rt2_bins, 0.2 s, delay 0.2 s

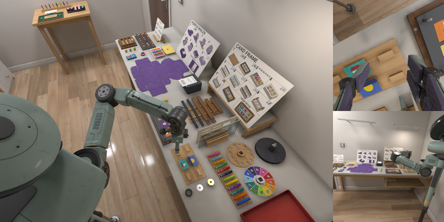R 556 -234 88, 0 0 -100, 94 35 0, 60. Base. Camera 140 -405 920, 56 30 -77, 43 -90 -4

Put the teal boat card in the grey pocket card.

0 115 113 123 128 129 155 126 128 128 128
